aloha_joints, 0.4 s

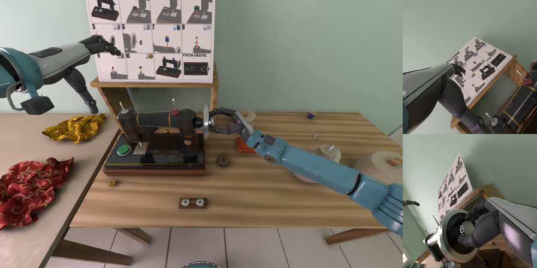R joints 57 43 -69 95 40 18 94, 565 -40 209, 0 100 -1, 96 0 28, 41, tips 15 19 124, 24 75 126, 7 75 126. L joints 108 77 -77 134 50 -50 55, 534 236 367, 56 -18 -81, -77 26 -58, 96, tips 15 32 111, 21 -124 111, 4 -125 112. Torso joints 224. Base. Head 0 46. Camera 184 0 538, 70 0 -72, 0 -100 0
[1.877, 1.348, -1.341, 2.337, 0.881, -0.864, 0.966, 1.00, 0.015, 0.032, 0.111, 0.021, -0.124, 0.111, 0.004, -0.125, 0.112, 1.001, 0.744, -1.204, 1.663, 0.701, 0.314, 1.639, 0.42, 0.015, 0.019, 0.124, 0.024, 0.075, 0.126, 0.007, 0.075, 0.126, 0.224, 0.000, 0.000, 0.000, 0.001, 0.799]

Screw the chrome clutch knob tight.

[1.874, 1.349, -1.343, 2.337, 0.876, -0.862, 0.969, 1.00, 0.015, 0.032, 0.111, 0.022, -0.125, 0.110, 0.004, -0.125, 0.112, 1.031, 0.498, -1.199, 1.125, 0.357, 1.077, 1.264, 0.42, 0.015, 0.019, 0.124, 0.024, 0.075, 0.126, 0.007, 0.075, 0.126, 0.225, 0.000, 0.000, 0.000, 0.001, 0.799]
